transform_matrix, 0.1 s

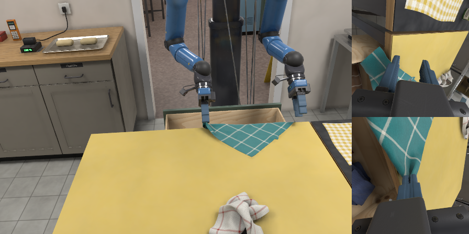R 417 -146 835, 75 0 -67, 67 0 75, 2. L 425 231 850, 71 0 -70, 70 0 71, 40. Base. Camera 1492 -210 1547, -84 -4 -54, -1 100 -7
right matrix: -0.003 0.667 0.745 0.417 1.000 0.005 -0.001 -0.146 -0.004 0.745 -0.667 0.835; gripper: 0.002
left matrix: -0.004 0.700 0.714 0.425 1.000 0.001 0.004 0.231 0.002 0.714 -0.700 0.850; gripper: 0.040
base: 0.000 0.000 0.000

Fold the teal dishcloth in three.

right matrix: -0.003 0.667 0.745 0.417 1.000 0.005 -0.001 -0.146 -0.005 0.745 -0.667 0.835
left matrix: -0.004 0.716 0.698 0.416 1.000 0.001 0.004 0.240 0.002 0.698 -0.716 0.862
